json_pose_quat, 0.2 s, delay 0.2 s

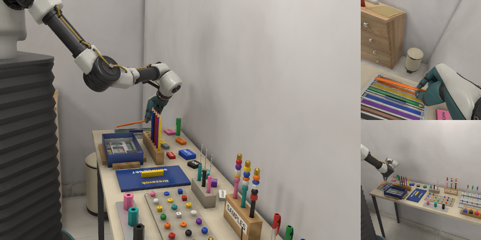R 408 -373 55, -23 24 -94, 77 64 -3, 0, tips 15 37 124, 16 55 126, 6 45 62, -10 43 56, -22 42 51. Base. Camera -801 -1120 494, 86 42 -29, 45 -89 5
{"arm": {"position": [0.408, -0.373, 0.055], "rotation": [0.158, -0.422, -0.891, -0.061], "gripper": 0.000, "thumb": [0.015, 0.037, 0.124], "index": [0.016, 0.055, 0.126], "middle": [0.006, 0.045, 0.062], "ring": [-0.010, 0.043, 0.056], "little": [-0.022, 0.042, 0.051]}, "base": [0.000, 0.000, 0.000]}

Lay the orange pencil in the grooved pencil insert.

{"arm": {"position": [0.410, -0.370, 0.050], "rotation": [0.172, -0.407, -0.895, -0.068], "thumb": [0.016, 0.049, 0.120], "index": [0.018, 0.043, 0.122], "ring": [-0.011, 0.043, 0.056]}}
